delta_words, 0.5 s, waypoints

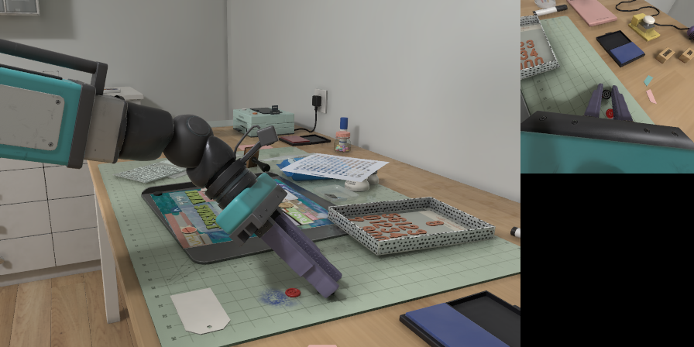R 92 311 581, 71 67 -22, -29 0 -96, 21. Camera 336, 0 27 96, 100 0 0

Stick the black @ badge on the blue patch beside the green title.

R up 35 tipaway 0 close 4
